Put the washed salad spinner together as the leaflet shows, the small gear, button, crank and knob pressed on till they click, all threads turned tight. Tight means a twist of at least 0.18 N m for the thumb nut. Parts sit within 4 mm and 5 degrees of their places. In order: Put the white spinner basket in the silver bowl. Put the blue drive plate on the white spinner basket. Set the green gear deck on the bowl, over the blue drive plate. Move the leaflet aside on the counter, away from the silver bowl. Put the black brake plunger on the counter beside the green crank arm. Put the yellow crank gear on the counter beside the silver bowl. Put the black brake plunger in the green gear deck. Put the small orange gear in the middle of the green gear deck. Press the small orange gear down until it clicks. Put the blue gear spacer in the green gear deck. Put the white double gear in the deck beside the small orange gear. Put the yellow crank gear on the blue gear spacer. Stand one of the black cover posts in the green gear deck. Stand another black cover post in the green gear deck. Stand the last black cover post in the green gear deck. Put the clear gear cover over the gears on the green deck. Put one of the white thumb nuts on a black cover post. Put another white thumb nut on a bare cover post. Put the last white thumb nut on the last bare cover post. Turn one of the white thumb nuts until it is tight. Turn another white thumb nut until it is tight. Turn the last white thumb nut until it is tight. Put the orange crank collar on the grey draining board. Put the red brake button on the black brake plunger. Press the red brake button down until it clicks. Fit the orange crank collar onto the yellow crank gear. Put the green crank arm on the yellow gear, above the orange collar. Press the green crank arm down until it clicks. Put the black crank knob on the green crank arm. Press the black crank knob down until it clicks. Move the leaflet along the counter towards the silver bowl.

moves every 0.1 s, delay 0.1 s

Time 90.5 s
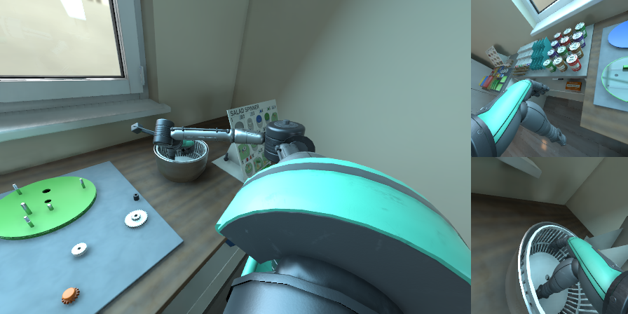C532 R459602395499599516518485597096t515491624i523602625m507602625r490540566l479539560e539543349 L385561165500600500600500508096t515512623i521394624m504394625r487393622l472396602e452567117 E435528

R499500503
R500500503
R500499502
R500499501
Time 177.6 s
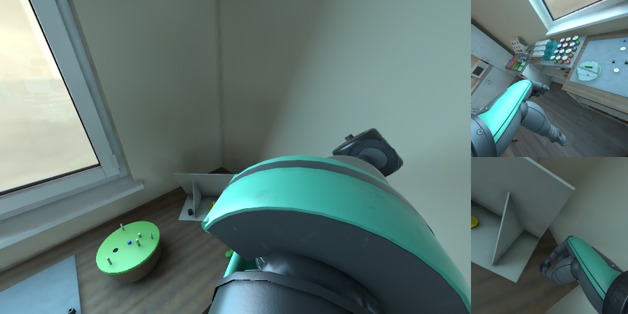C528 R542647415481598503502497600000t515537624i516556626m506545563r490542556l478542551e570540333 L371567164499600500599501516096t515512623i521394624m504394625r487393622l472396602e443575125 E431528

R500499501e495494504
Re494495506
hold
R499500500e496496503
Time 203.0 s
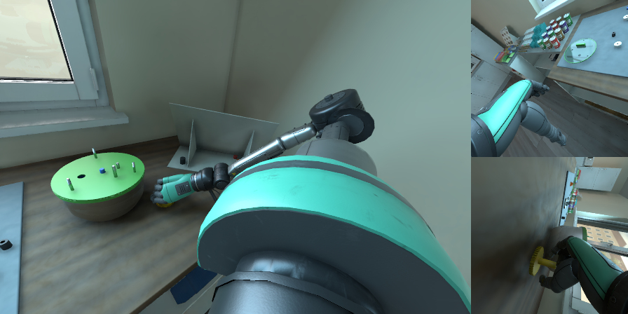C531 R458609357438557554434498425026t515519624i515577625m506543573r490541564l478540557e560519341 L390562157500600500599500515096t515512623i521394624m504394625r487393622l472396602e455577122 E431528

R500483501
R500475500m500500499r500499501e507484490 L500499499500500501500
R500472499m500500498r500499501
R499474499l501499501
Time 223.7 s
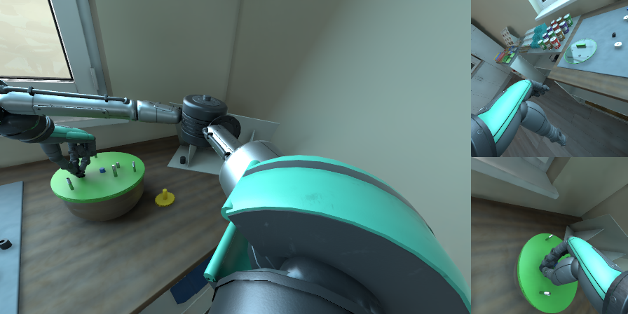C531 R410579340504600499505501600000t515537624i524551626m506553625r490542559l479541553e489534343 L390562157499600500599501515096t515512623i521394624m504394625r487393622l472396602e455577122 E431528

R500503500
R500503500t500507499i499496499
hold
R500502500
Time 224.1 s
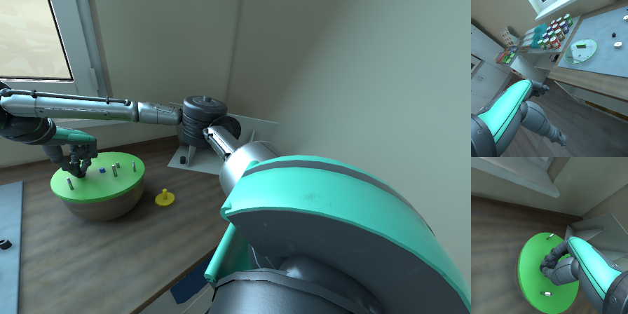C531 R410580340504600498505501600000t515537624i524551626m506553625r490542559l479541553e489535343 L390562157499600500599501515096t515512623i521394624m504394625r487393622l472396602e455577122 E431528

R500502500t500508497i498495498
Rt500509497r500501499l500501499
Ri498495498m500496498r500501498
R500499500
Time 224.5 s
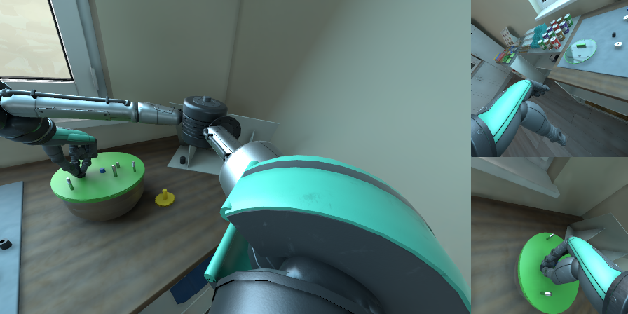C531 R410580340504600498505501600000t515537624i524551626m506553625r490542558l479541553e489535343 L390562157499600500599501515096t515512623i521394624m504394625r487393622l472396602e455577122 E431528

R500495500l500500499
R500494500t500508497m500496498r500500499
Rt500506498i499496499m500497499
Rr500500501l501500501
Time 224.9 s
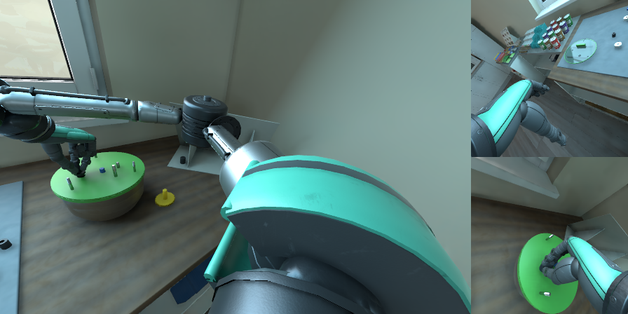C531 R410579340504600498505501600000t515537624i524551626m506553625r490543557l478541551e489534343 L390562157499600500599501515096t515512623i521394624m504394625r487393622l472396602e455577122 E431528

hold
hold
R500501500
R501503500
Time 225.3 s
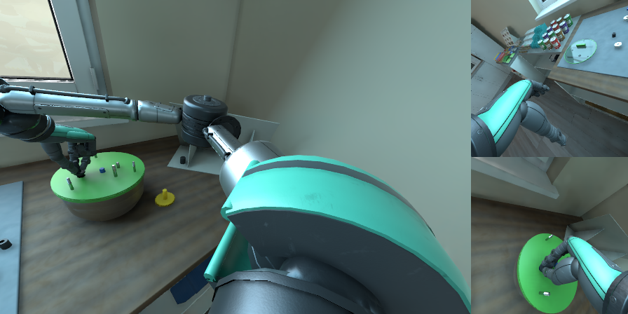C531 R410579340504600498505501600000t514537624i524550626m506553625r490543558l479541552e489534343 L390562157499600500599501515096t515512623i521394624m504394625r487393622l472396602e455577122 E431528

R501504500
R500502500
hold
hold
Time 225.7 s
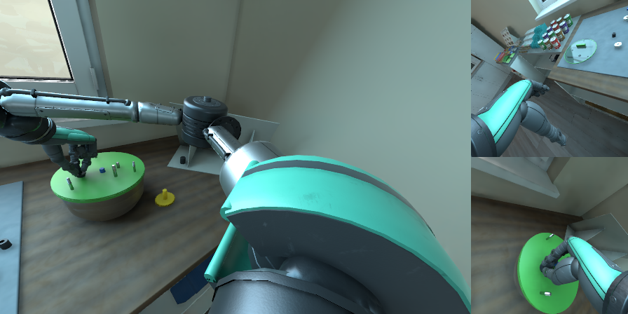C531 R410580340504600498505501600000t514537624i524550626m506553625r490543558l479541552e489535343 L390562157499600500599501515096t515512623i521394624m504394625r487393622l472396602e455577122 E431528

R500500499
hold
R501500500
hold
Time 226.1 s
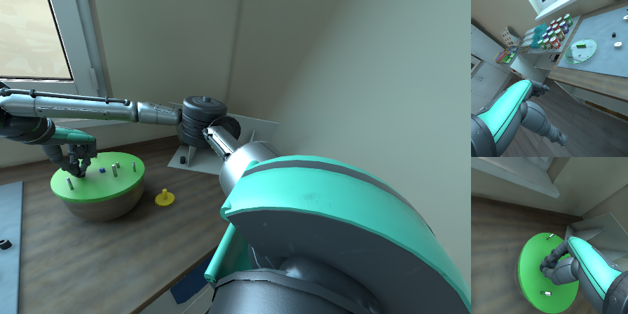C531 R410580340504600498505501600000t514537624i524550626m506553625r490543558l479541552e489535343 L390562157499600500599501515096t515512623i521394624m504394625r487393622l472396602e455577122 E431528

hold
hold
R500500501
hold
hold
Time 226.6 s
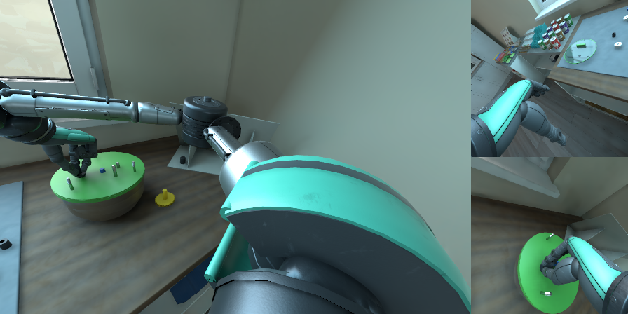C531 R410580340504600498505501600000t514537624i524550626m506553625r490543558l479541552e489535343 L390562157499600500599501515096t515512623i521394624m504394625r487393622l472396602e455577122 E431528

R499499500
R499499499
R500500499
R501502499
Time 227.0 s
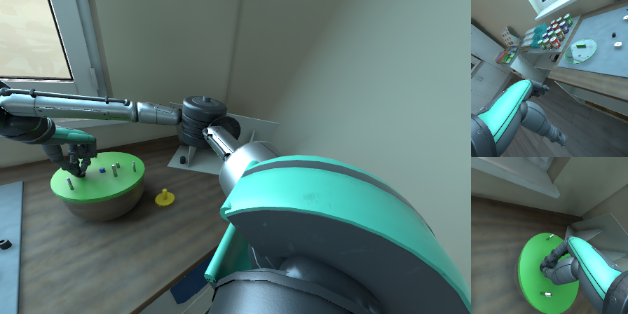C531 R410580340504600498505501600000t514537624i524550626m506553625r490543558l479541552e488535343 L390562157499600500599501515096t515512623i521394624m504394625r487393622l472396602e455577122 E431528

R501503500
hold
Rt501508498m500496498
Rt501507498i499497499
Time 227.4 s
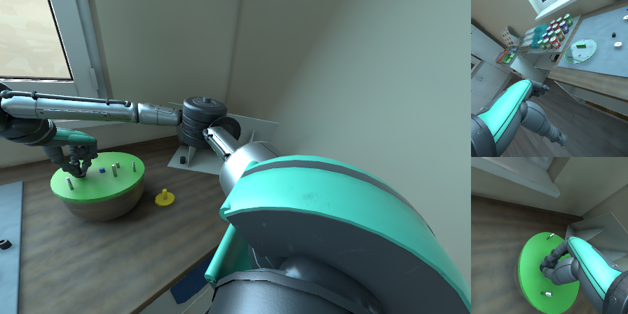C531 R410581340504600498505501600000t514537624i524550626m506553625r490543558l479541552e489535343 L390562157499600500599501515096t515512623i521394624m504394625r487393622l472396602e455577122 E431528

Rr500499500
hold
R500501500t501506498m500497498
Rt500503499i500499499m500499499
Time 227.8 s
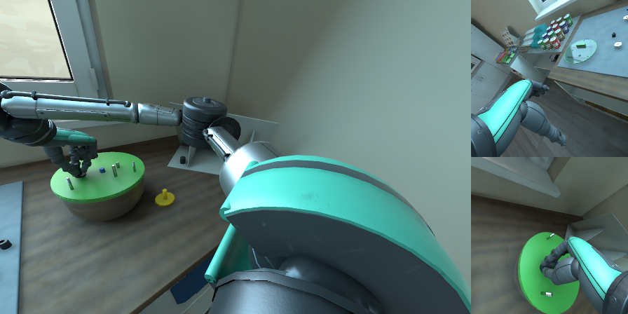C531 R410581340504600498505501600000t515537624i524550626m507553625r490542558l479541552e489535343 L390562157499600500599501515096t515512623i521394624m504394625r487393622l472396602e455577122 E431528

Rt500499500i500501500m500501500r500501500
hold
Rt500499500i500503501m500502500
Rt501499500i501506501m500503500
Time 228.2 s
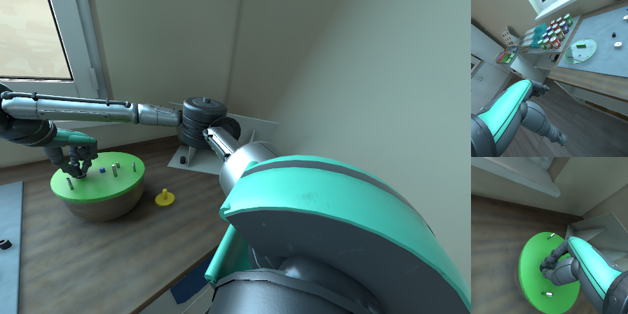C531 R410581340504600498505501600003t514534625i523549625m507554625r490543558l479541552e489535343 L390562157499600500599501515096t515512623i521394624m504394625r487393622l472396602e455577122 E431528

Rt501497500i501508501m500504500
Rt501491500i500518499m500511500r500498503l500498502
Rt500487500i501521500m500514500r500498504l500499504
Rt500489500i500517499m500513500r500500504
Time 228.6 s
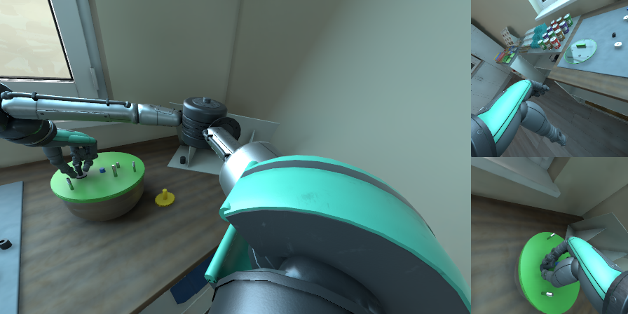C531 R410581340504600498505501600017t515529625i524559627m507562625r490542559l479540553e489535343 L390562157499600500599501515096t515512623i521394624m504394625r487393622l472396602e455577122 E431528

Rt500495500i500509499r500500504l500500502
Rr500500502l500500502
Ri500500499r500500502
Rr500500502l500500502
hold
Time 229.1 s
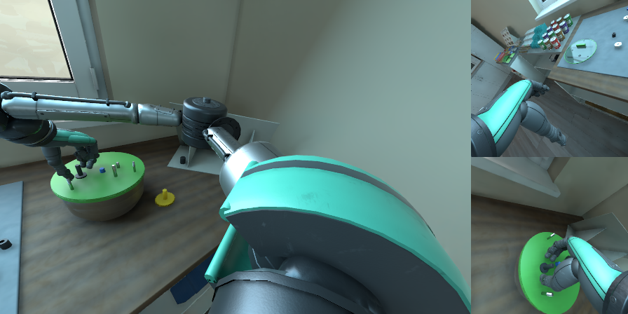C531 R410581340504600498505501600036t515522625i524572625m507572625r490541564l478540558e489535343 L390562157499600500599501515096t515512623i521394624m504394625r487393622l472396602e455577122 E431528

Rr500499501
Rr500499501l500499501
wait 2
E503501
Rl501500500 E520503
E549507
E584511
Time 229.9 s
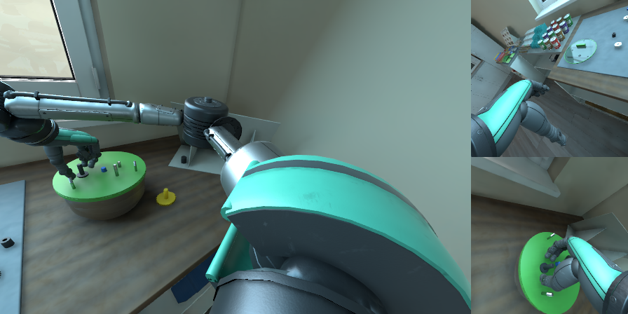C532 R412581342504600498507501600035t515522625i524572625m507572625r490540566l478539559e491535343 L388562159499600500599501513096t515512623i521394624m504394625r487393622l472396602e453577123 E432528

E616515
E639518
E650519
E647519
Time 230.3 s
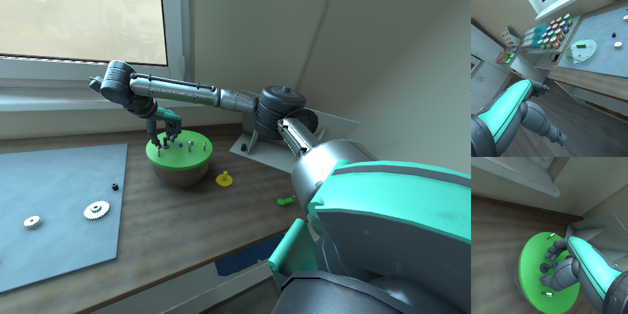C539 R464579368503600497546501589035t515522625i524572625m507572625r490540566l479539559e537533338 L369559210499600500596501473096t515512623i521394624m504394625r487393622l472396602e414575151 E456531

E632517
E604513
E568509
hold
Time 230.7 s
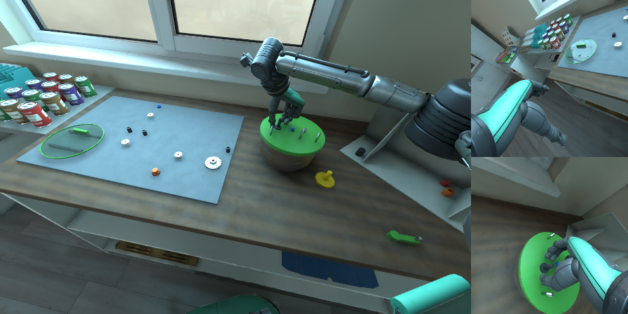C547 R545576366501600496587501550035t515522625i524572625m507572625r490540566l479539559e589530302 L379557284500600501566501425096t515512623i521394624m504394625r487393622l472396602e385572210 E489536

hold
hold
hold
hold
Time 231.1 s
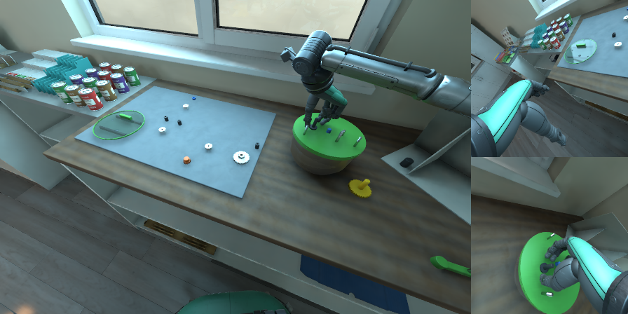C548 R561576360500600496592501539035t515522625i524572625m507572625r490540566l479539559e597530291 L387557299500600501557501418096t515512623i521394624m504394625r487393622l472396602e384572224 E496537

hold
R500492499t500502500m500499500
R500483499t500504499e499486500
R498476500t501508498i500498500m500497499r500500498l500500499e498480500
R494475499t500501500i500501500m500499500r499500500l500500501e496479501
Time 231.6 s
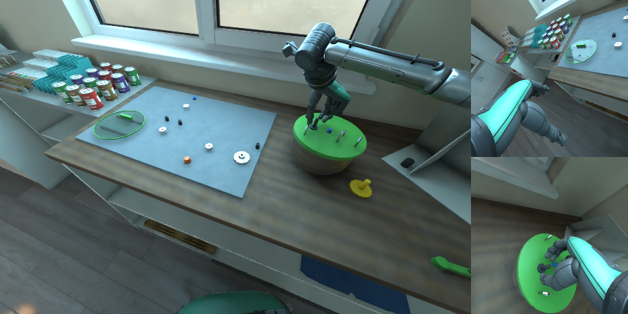C548 R561572360500600496592501539033t515524624i524572625m507571625r490540566l479539559e597528290 L387557299500600501557501418096t515512623i521394624m504394625r487393622l472396602e384572224 E496537

R483484498500498500500t500498500i500499500e492481503
R473494497500495500500r500500501l500500501e487479505
R462502495500492500500e482480507
R455506493501490500500e478487510
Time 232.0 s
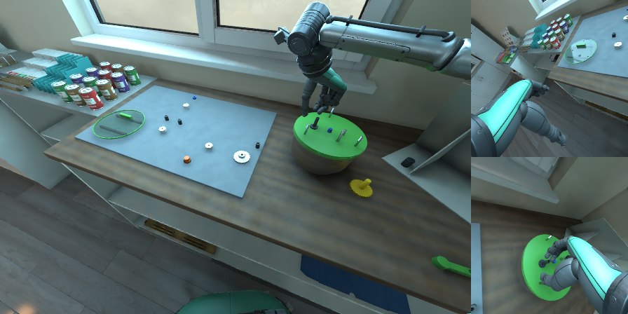C548 R553566359501600496590501543032t515524624i524571625m507571625r490540566l479539560e594519291 L387556299500600501557501418096t515512623i521394624m504394625r487393622l472396602e384572224 E496537

R450510493501487500500e477494511
R447512493501484500500
R448512493501482500500
R449512493501482500500
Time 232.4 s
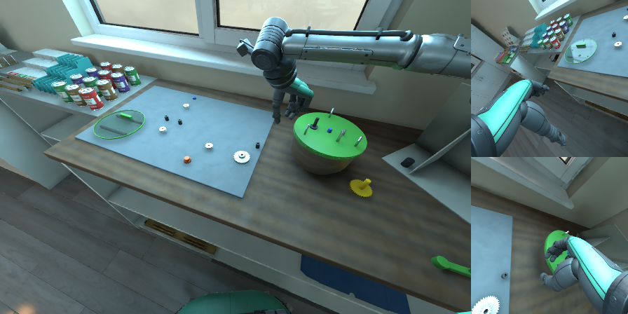C548 R532571356502600497580500560032t515523624i524571625m507571625r490540566l479539560e585516296 L387556299500600501557501418096t515512623i521394624m504394625r487393622l472396602e384572224 E496537

R451511493501482500500
R452511493501482500500e476502508
R453510494502481500500e478501506
R453511494502481500500e476502506
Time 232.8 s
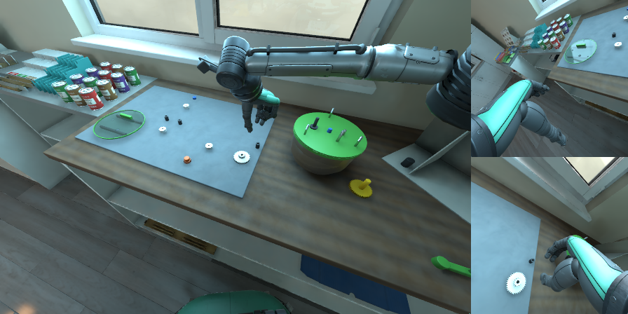C548 R511575353503600499562498579032t515523624i524571625m507571625r490540566l479539560e575517300 L387556299500600501557501418096t515512623i521394624m504394625r487393622l472396602e384572225 E496537

R452511493501482501500e474505506
R451512493501482501500
R449511493502482501500
R448512493501482501500
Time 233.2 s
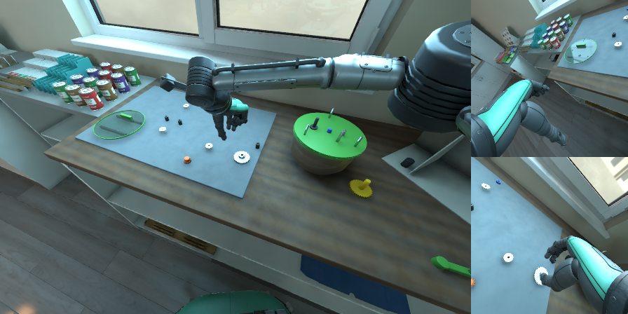C548 R491580350503600502539497592032t515523624i524571625m507571625r490540566l479539560e564519302 L387557299500600501557501418096t515512623i521394624m504394625r487393622l472396602e384572224 E496537

R449513493501484501500
R452512494501486501500
R458512494501489501500
R465512495501492501500
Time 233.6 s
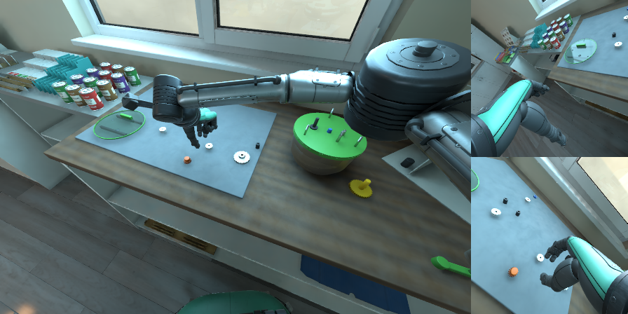C548 R470586347502600503518496598032t515523624i524571625m507571625r490540566l479539560e550524303 L387557299500600501557501418096t515512623i521394624m504394625r487393622l472396602e384572224 E496537

R475512496501496501500
R485511498501498500500
R493507499
R498502500
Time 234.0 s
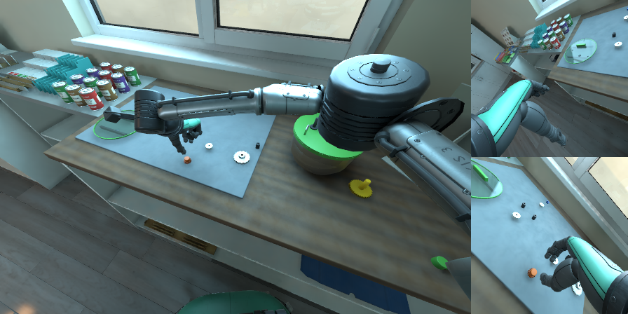C548 R461590346501600504512496599032t515523624i524571625m507571625r490540566l479539560e541528302 L387557299500600501557501418096t515512623i521394624m504394625r487393622l472396602e384572224 E496537

hold
hold
hold
R499507498
R499515497
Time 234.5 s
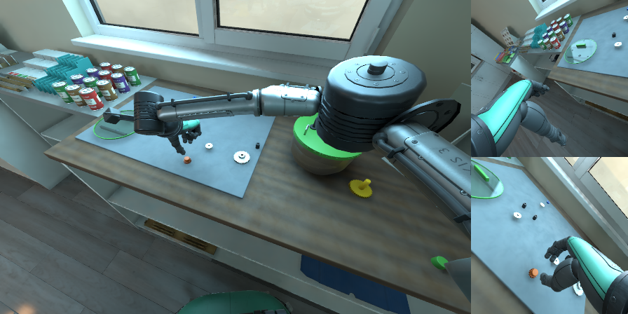C548 R461591346501600505512495599032t515523624i524571625m507571625r490540566l479539560e541528302 L387557299500600501557501418096t515512623i521394624m504394625r487393622l472396602e384572224 E496537

R498522496e497519500
R498525497e499525499
R499524497e500527498
R500519499e501524497
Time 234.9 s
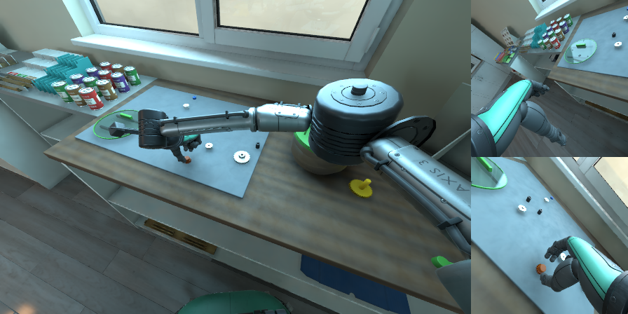C548 R460600345501600504512496599032t515523624i524571625m507571625r490540566l479539560e540535302 L387556299500600501557501418096t515512623i521394624m504394625r487393622l472396602e384572224 E496537

R501514499e501519498
R500509499e501513498
hold
Rt501499501
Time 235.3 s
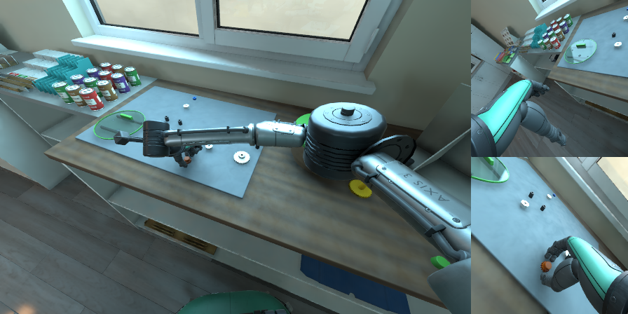C548 R460604345501600504512496599032t514524624i524571625m507571625r490540566l479539560e540543302 L387557299500600501557501418096t515512623i521394624m504394625r487393622l472396602e384572225 E496537

hold
hold
R501500501
R502497501t501501501i500499500m500497500
Rt500504500i500496500m500495500
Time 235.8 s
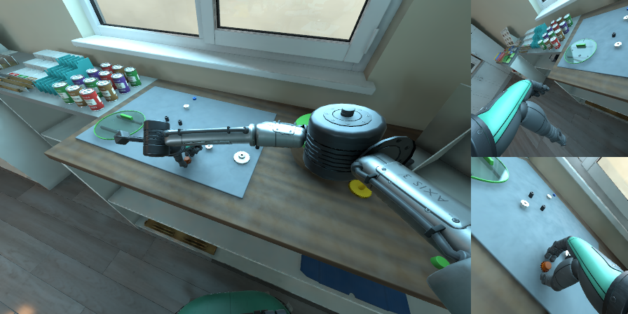C548 R460604345501600504512496599032t515524624i524570625m507571625r490540566l479539560e540543301 L387557299500600501557501418096t515512623i521394624m504394625r487393622l472396602e384572225 E496537

Rt500505500
Rt500506499i500496500m500495500
Rt500505500i500496500m500495500
Rt500504500m500495500
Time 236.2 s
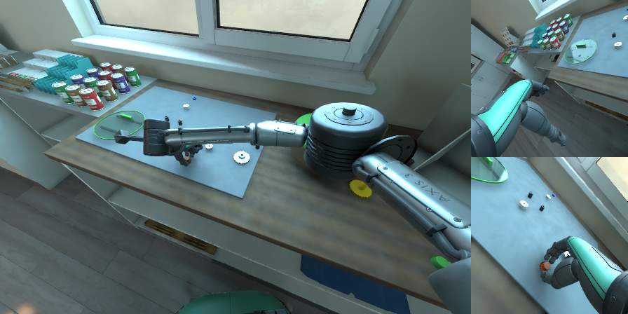C548 R460604345501600504512495599022t515529624i524566625m507565625r490540566l479539560e541543302 L387557299500600501557501418096t515512623i521394624m504394625r487393622l472396602e384572225 E496537

Rt500503500i500496500m500495500
Rt500504500i500496500m500495500
Rt500504500i500496500m500495500
Rt500499500i500496500m500495500
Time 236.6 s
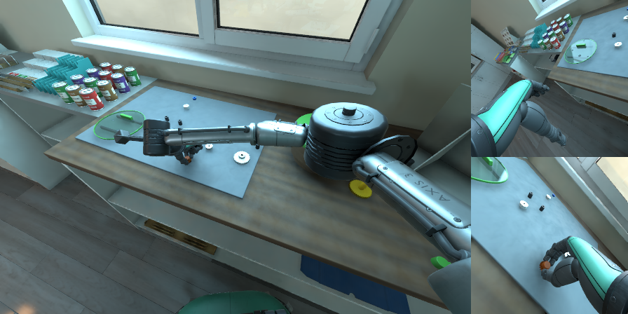C548 R460604345501600505512495599013t515533625i524562625m507559626r490540566l479539560e541543301 L387557299500600501557501418096t515512623i521394624m504394625r487393622l472396602e384572224 E496537

Rt500504499i499499500m500498499
Rt501511497i499497499m499497498r500500498l500500498
Rt502518494i499495498m499495497r500500497l501500497
Rt502517494i499493497m499494497
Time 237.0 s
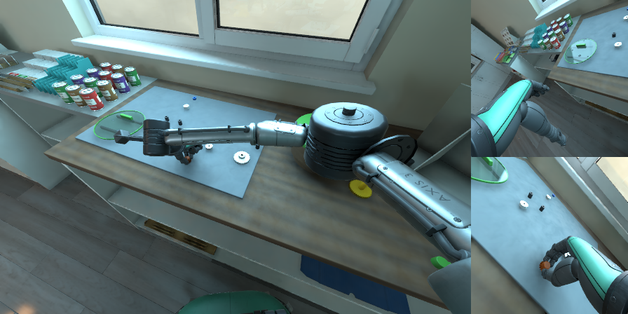C548 R460604345501600505512495599010t515534624i524561626m506557625r490540565l479539559e541543301 L387557299500600501557501418096t515512623i521394624m504394625r487393622l472396602e384572224 E496537

R500499500t501516495i498490497m500492497r500500497l501501497
R500496500r500500497
R500493500i498488496m500494497l500500498
R500489500r500500497l500500498
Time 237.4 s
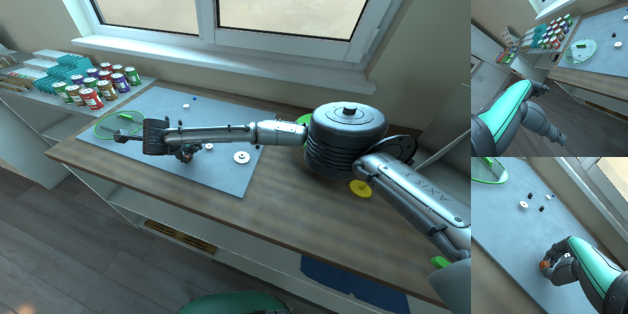C548 R460603345501600505512495599008t516536624i524562626m506555625r490540562l479540555e541542301 L387557299500600501557501418096t515512623i521394624m504394625r487393622l472396602e384572224 E496537

R500486500
R500483500i498490497r500500497l500501498
R500483500
R500489500
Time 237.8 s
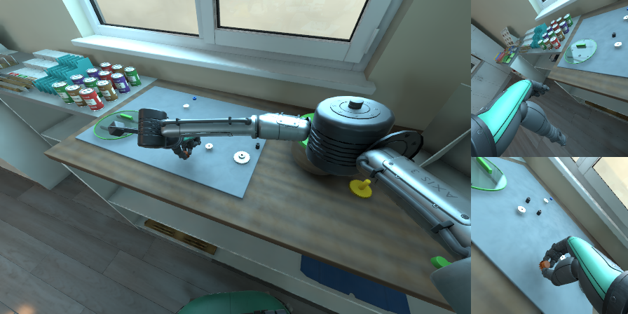C548 R460597345501600505512495599008t515536624i524561625m506555625r490540559l479540553e541540302 L387557299500600501557501418096t515512623i521394624m504394625r487393622l472396602e384572224 E496537

Rt501515494r500501498l500501498
hold
hold
R506493500i498489496m500495498r499502499
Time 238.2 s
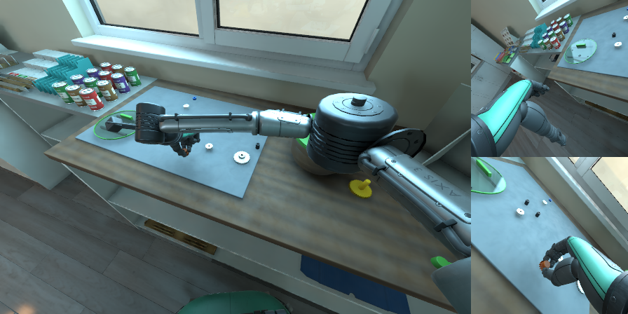C548 R460595345501600505512495599008t515536624i524562626m506555625r491541557l478541551e541539302 L387557299500600501557501418096t515512623i521394624m504394625r487393622l472396602e384572224 E496537

R512487500
R522482501500501500500
R530482502500502500500e529489504
R540480503500503500500e537487503
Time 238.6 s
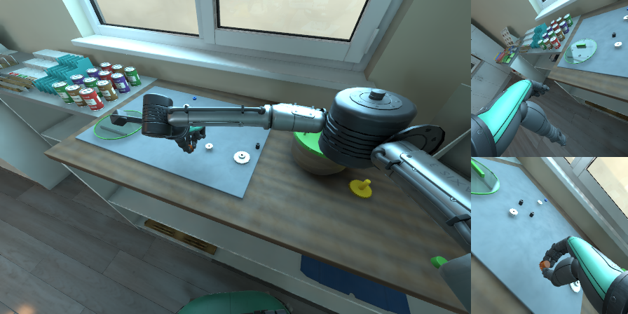C548 R466590345501600505513495599008t515536624i524561625m506556625r490542556l478542551e546538303 L387557299500600501557501418096t515512623i521394624m504394625r487393622l472396602e384572224 E496537

R547481503499504500500e543489501
R551480504499504500500e545490498
R553481504499505500500e546491494
R553479504500505500500e545491491
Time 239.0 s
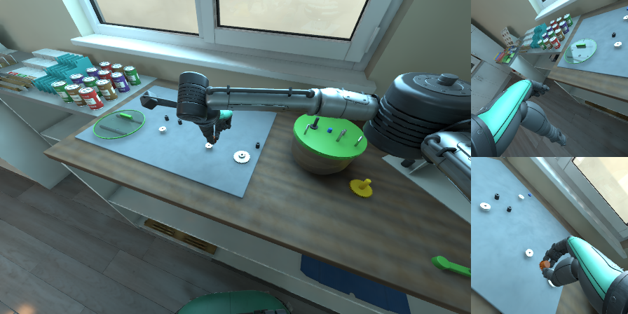C548 R486581346501600505518495598008t515536624i524561625m506556625r490542556l478542551e563533303 L387556299500600501557501418096t515512623i521394624m504394625r487393622l472396602e384572224 E496537

R553480503500505499500e544491488
R553481503499506499500e542492486
R553480504499506500500e539492484
R553481504500506500500e537493482
